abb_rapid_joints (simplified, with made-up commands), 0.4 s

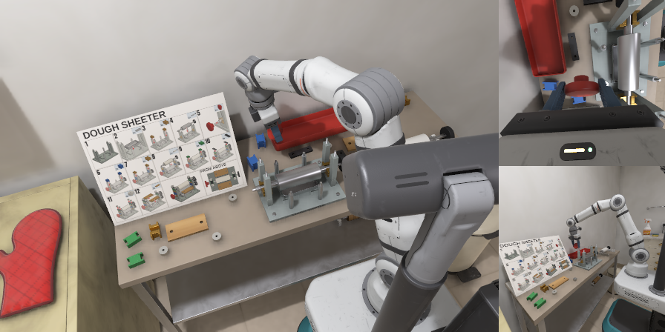R joints -21 21 94 -13 71 118, 554 141 915, 0 -23 -97, -100 3 -1, 56. Torso joints 319. Base. Camera -226 367 1697, 65 -11 -75, -28 -95 -10
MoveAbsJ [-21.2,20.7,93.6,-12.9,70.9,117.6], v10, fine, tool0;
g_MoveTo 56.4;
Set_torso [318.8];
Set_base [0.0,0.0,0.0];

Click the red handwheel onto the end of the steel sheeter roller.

MoveAbsJ [-36.3,26.4,87.5,-21.5,83.4,133.2], v300, fine, tool0;
g_MoveTo 46.4;
